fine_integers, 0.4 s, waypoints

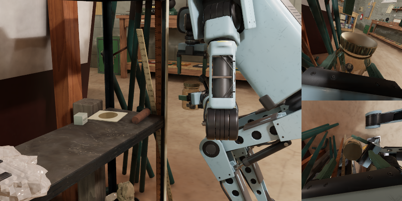R 315 -15 157, 1 1 -100, -100 -6 -1, 99. L 323 -22 48, 81 -56 -17, -56 -83 2, 80. Camera -207 1317 401, 46 -85 -25, -88 -48 0
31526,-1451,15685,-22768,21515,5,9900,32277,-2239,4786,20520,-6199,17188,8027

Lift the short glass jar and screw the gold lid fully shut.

31218,-1529,12728,-22760,21524,4,9900,32263,-2251,4861,20508,-6190,17195,7043
